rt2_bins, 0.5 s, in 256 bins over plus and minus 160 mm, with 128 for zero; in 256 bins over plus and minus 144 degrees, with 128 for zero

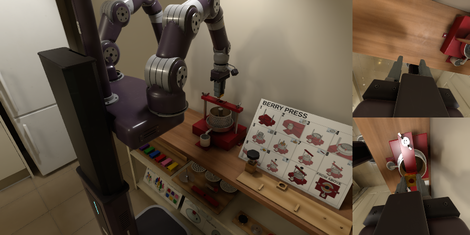R 498 -82 1058, 0 -1 -100, 100 1 0, 28. L 418 209 1033, 1 0 -100, 6 -100 0, 45. Base. Camera -337 -653 1539, 58 62 -53, 71 -70 -4

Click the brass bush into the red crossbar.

0 128 127 127 128 128 128 206 128 128 128 128 128 128 133 128 128 128
